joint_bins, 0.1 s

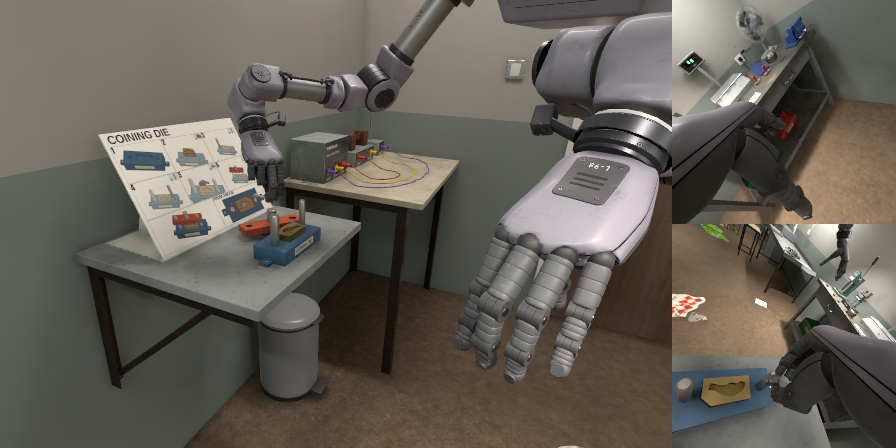R joints 14 29 82 65 -93 -84, 446 -370 150, 0 0 -100, 12 99 0, 15, tips 16 31 124, 22 60 125, 5 61 125, -12 43 56, -28 40 51. L joints 14 1 100 1 -77 0, 549 275 232, 0 0 -100, -100 0 0, 96, tips 15 12 123, 26 -105 124, 5 -106 125, -16 -106 122, -40 -102 103. Torso joints 687. Base. Camera 840 406 417, -56 -75 -36, -81 58 4

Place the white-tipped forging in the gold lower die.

128 128 128 128 128 128 1 128 128 128 128 128 128 128 128 128 128 128 128 128 128 128 128 128 128 128 128 128 255 128 128 128 128 128 128 128 128 128 128 128 128 128 128 128 128 119 139 128
